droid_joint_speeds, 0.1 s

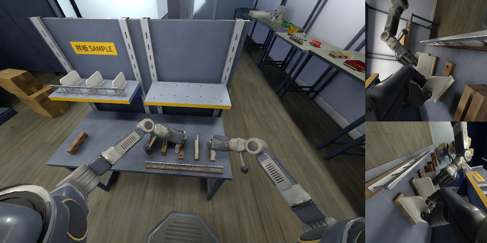R joints 69 40 -90 92 76 -51 -94, 503 -137 70, 57 9 -82, -6 100 7, 0, tips 15 38 124, 25 53 126, 6 53 124, -10 41 58, -21 41 53. L joints 44 44 -78 77 88 -57 -108, 527 51 68, 51 -28 -82, 37 93 -9, 0, tips 15 -37 124, 23 -51 126, 6 -53 125, -10 -41 57, -22 -41 52. Torso joints 544. Base. Camera 112 7 684, 67 6 -74, 8 -100 0

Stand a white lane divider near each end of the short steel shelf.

[-0.04, 0.18, 0.14, 0.31, -0.05, -0.18, 0.38, 1.00, 0.000, 0.000, 0.000, 0.000, 0.000, 0.000, 0.000, 0.000, 0.000, 0.000, 0.007, -0.014, -0.005, 0.013, -0.024, 0.01, 0.21, 0.11, 0.29, -0.03, -0.16, 0.39, 1.00, 0.000, 0.000, 0.000, 0.000, 0.000, 0.000, 0.000, 0.000, 0.000, 0.000, 0.000, 0.000, -0.006, -0.017, -0.015, 0.001, 0.000, 0.000, 0.00]
